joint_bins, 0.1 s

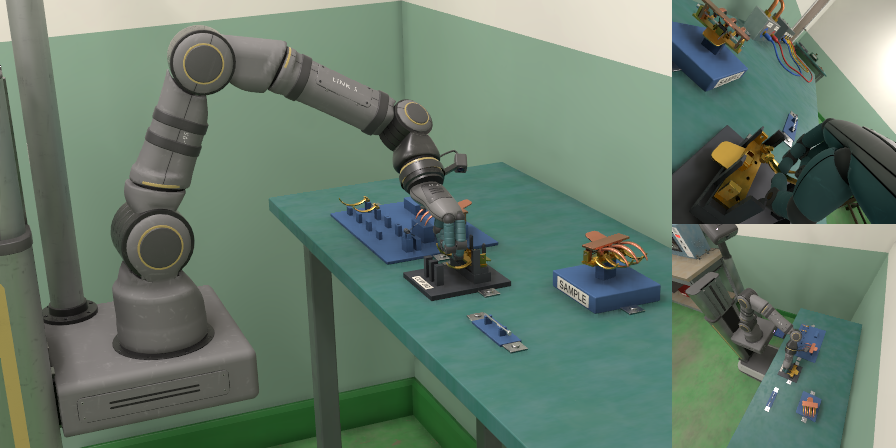R joints -3 14 -10 106 -51 66 111, 446 -184 836, 1 -19 -98, -7 -98 19, 0, tips 15 31 90, 16 45 92, 6 36 58. Torso joints 357. Base. Camera -163 -1524 1399, 30 90 -32, 94 -33 -5

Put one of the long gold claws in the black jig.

128 128 128 128 128 127 129 0 128 128 128 128 128 128 128 128 128 128 128 128 128
